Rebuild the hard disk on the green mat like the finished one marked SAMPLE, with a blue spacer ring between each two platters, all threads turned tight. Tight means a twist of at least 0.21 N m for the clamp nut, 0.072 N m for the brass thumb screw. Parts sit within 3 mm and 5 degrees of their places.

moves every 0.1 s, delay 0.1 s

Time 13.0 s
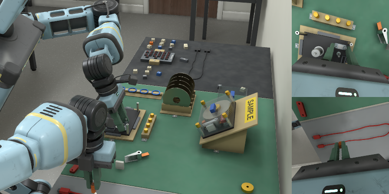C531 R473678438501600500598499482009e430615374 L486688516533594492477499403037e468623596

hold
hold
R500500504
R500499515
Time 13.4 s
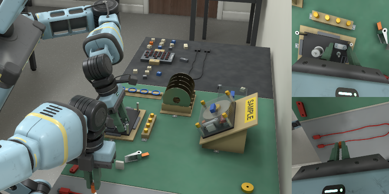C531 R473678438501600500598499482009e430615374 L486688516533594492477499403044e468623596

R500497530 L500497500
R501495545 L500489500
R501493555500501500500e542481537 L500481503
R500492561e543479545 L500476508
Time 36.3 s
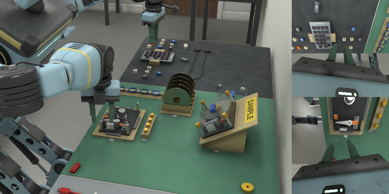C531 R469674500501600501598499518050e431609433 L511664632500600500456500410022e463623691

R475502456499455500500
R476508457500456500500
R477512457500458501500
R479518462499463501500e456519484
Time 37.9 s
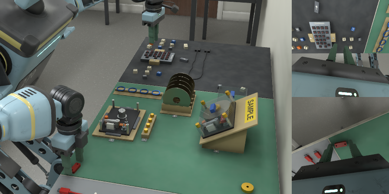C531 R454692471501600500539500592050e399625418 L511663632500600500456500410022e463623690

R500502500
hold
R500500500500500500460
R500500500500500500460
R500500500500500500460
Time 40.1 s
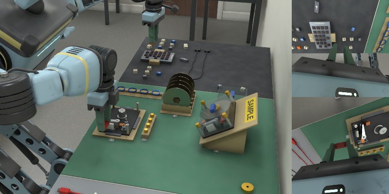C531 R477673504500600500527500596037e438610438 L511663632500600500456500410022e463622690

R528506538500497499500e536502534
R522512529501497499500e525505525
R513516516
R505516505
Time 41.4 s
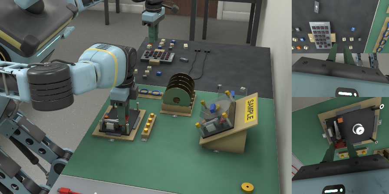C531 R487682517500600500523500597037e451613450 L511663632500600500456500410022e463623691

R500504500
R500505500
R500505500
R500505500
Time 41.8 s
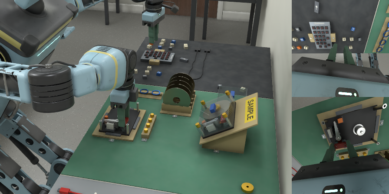C531 R487683517501600500523500597037e451615450 L511663632500600500456500410022e463623690

R500504500
R500502500
R500501500
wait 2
R500501500500500500510 L500501487
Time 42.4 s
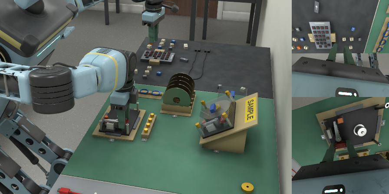C531 R487685517501600500523500597037e451615450 L511663632500600500456500410022e463623690

R500501500500500500507 L501502473500500500519
L501505456
R500499500 L501508444500501500500
R500492500 L501511439e535495461
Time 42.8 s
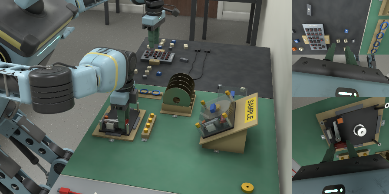C531 R487685517501600500523500597037e451615450 L512665617500600500455500411041e474621681

R501482500502502500540 L502513439e534496457
R507471502508511499540 L501516439499501500500e532500453
R515466505515522498540 L501521440e528504453
R526471508522530500540 L501526446
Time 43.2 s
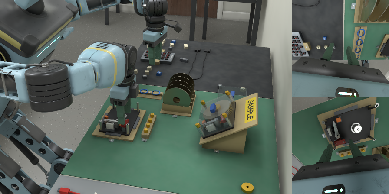C531 R489675518502600508534491594066e448612447 L512672590499600499454499411041e488621661

R536479511527534502536e491511487 L501529456499501499500
R539489512528534506500e496517491 L501527474
R538495513529533509500e499524494 L501522490
R537501514530532512500e501530496 L501513498
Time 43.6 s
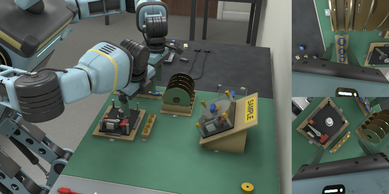C531 R504667523509589544575465556109e446620443 L512683574500600499453499412041e493626649

R536505515531530514500e502532499 L500504500500500500500
R536509517532528518500
R534513518531524519500
R529520520528520519500
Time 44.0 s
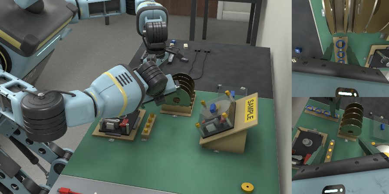C531 R520669530516564575596474501109e448635445 L512685574500600499453499412041e493626649

R524521522524515517500
R515518520516509511500
R507513515508505505500
R502507508503502502500
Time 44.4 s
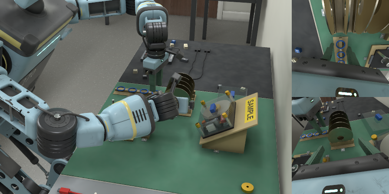C531 R529677538520544588598499478109e451648451 L512685574500600499453499412041e493626649

hold
hold
hold
R502503507 L500506499
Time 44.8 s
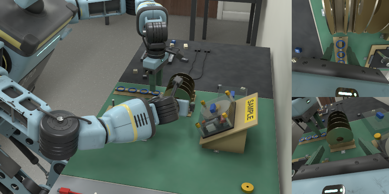C531 R529678539521543588597500477109e451648452 L512685574500600499453499412041e493626649

R503506514 L501511499
R504508516501500500500 L501513500
R504506513 L500511500
R502503508
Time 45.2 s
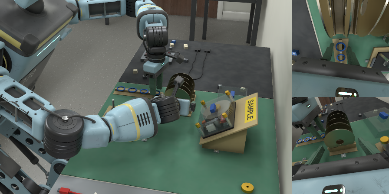C531 R530681545521542589597500477109e454651456 L513690574500600499453499412041e494629649

R500501502 L500502500
L500500500
R500501500500500500460 L500500500500500500487
R500501500500500500460
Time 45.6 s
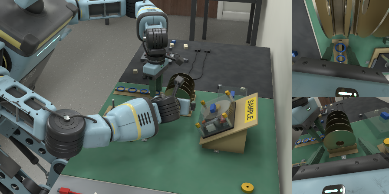C531 R531681546521542588597500477107e454651457 L512691574500600499453499412039e494629649

R500500500500500500460
R500499500500500500460
R500499500500500500490
R500500500500500500490 L500500500500500500496
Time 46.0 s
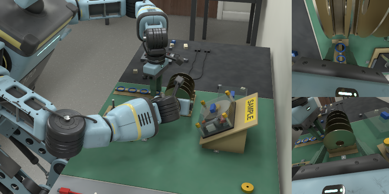C531 R531681546521542588597500477093e454651457 L513691574500600499453499412032e494629649

R500500500500500500490
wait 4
R500492500 L500488500500500500490
R500482500499500500500 L500477501
R499476499498500500500 L502473509
R496475499496500501500 L504476519
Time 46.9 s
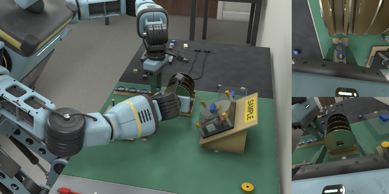C531 R531676546521543588597500477093e454647455 L513684574500600498453499412031e493625651

R485477497486500504500e502453491 L508484533
R470482496475499506500e501434492 L511493543
R459490492465499509500e501430502 L509498538
R454499489458500511500e502432516 L505500525
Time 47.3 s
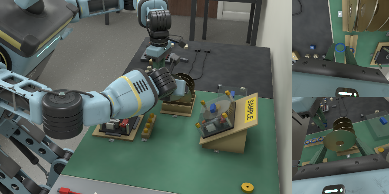C531 R521668544517565574597500478093e455622453 L517679589500600499453499412031e487624663

R454504486455500511500e505433532 L503500512
R455508485454500511500
R454510485454500511500
R454511486455499511500
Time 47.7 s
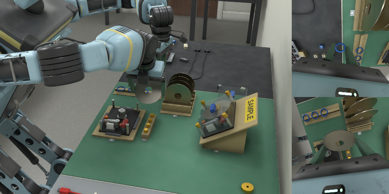C531 R501670538504599516597499477093e457597470 L518678594500600499453499412031e486624665

R458516487461499510500
R465521490468500508500e510495552
R479521494480500505500e508502537
R491517499491500503500
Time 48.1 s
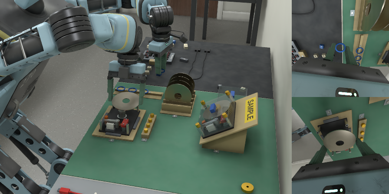C531 R485677533493593463597499477093e460593491 L518679594500600499453499412031e486624665

R498510500
R500504500
hold
hold
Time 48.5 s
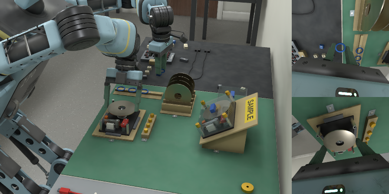C531 R484681533491591459597499477093e461595493 L518678594500600499453499412031e486624665

hold
R500501500
R499502500
R499504500
R500505500
R500505500
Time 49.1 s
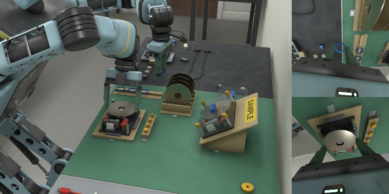C531 R484682533491591459597499477093e462596493 L518678594500600499453499412031e486624665

R500505500
R500506500
R500506500
R500505500
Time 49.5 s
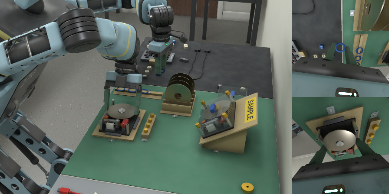C531 R484685533491591459597499477093e462597493 L518678594500600499453499412031e486624665

R500505500
R500506500
R500506500
R500505500
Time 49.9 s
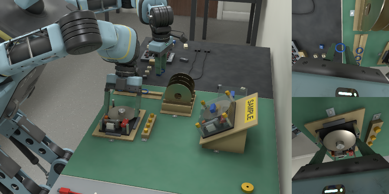C531 R484687533491591459597499477093e463599493 L518678594500600499453499412031e486624665

R500505500
hold
hold
R500500500
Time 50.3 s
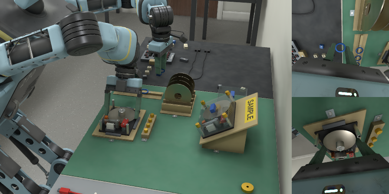C531 R484688533491591459597499477093e463599493 L517678594500600499453499412031e486624665

hold
hold
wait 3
R500500500500500500517
hold
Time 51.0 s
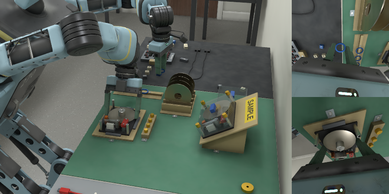C531 R484688533491591459597499477093e463599493 L518678594500600499453499412031e486624665

hold
hold
hold
hold
R500495500
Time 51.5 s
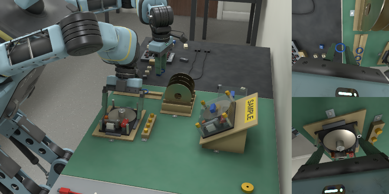C531 R484688533491591459597499477110e463599493 L518678594500600499453499412031e486624665

R500487500
R499480497
R498477492
R495478480e491489476 L497499494
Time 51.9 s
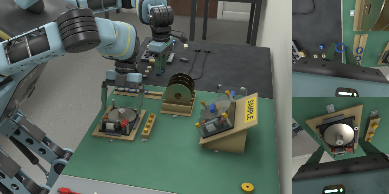C531 R483680531491591460597499477110e461594490 L518678594500600499453499412031e486624665

R491483462e489496458 L491499485
R488489449e484498447 L484497471
R486495445e481505443 L476495458
R486498445e477505446 L471494451
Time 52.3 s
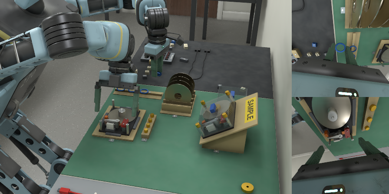C531 R479675511491591460597499477110e454594469 L511677582500600499453499412031e490623657

R486500444e473505450 L470494448
R487500444e470513448 L469495446
R487502444e466516449 L469496446
R486503444 L470497446
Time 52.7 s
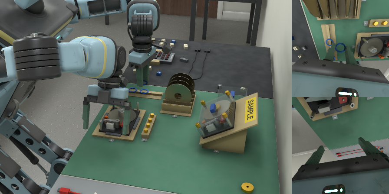C531 R473675486491591460597499477110e441599446 L497675558499600499453499412031e496621636

R486503444e459517458 L470500447
R487503447e459520463 L472505452
R488503452 L476512459
R491502461 L483516472
